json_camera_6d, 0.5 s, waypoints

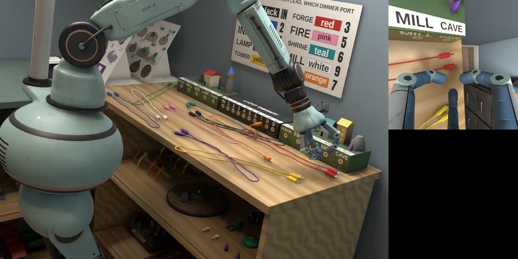R 375 75 1314, 43 90 8, 8 5 -100, 27, tips 0 -21 133, 19 10 133, -19 11 133. Base. Camera 539, 11 -93 -34
{"arm": {"position": [0.375, 0.075, 1.314], "rotation": [0.900, -0.433, 0.048, 0.076, 0.048, -0.996], "gripper": 0.027, "thumb": [0.000, -0.021, 0.133], "index": [0.019, 0.010, 0.133], "middle": [-0.019, 0.011, 0.133]}, "base": [0.000, 0.000, 0.000]}

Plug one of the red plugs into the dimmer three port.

{"arm": {"position": [0.410, 0.123, 1.323], "rotation": [0.853, -0.493, 0.172, 0.236, 0.070, -0.969], "gripper": 0.027, "thumb": [0.000, -0.021, 0.133], "index": [0.019, 0.010, 0.132], "middle": [-0.019, 0.011, 0.132]}, "base": [0.000, 0.000, 0.000]}
